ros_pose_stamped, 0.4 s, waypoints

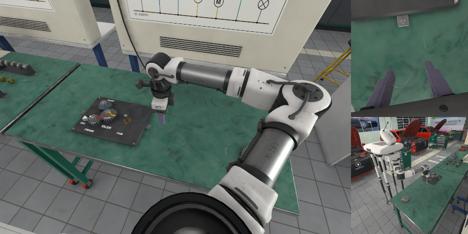R 656 162 97, 0 0 -100, 100 8 0, 50. Base. Head 13 50. Camera 245 18 602, 63 15 -76, 23 -97 0
pose: {position: {x: 0.6560, y: 0.1624, z: 0.0967}, orientation: {x: 0.679, y: 0.734, z: -0.001, w: 0.001}}
gripper: {position: 0.0496}
base: {forward: 0.0000, left: 0.0000, turn_left: 0.000}
head: {pan: 0.229, tilt: 0.871}

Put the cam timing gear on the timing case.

pose: {position: {x: 0.6304, y: 0.0151, z: 0.0879}, orientation: {x: 0.604, y: 0.797, z: -0.004, w: -0.004}}
base: {forward: 0.0001, left: 0.0001, turn_left: 0.000}
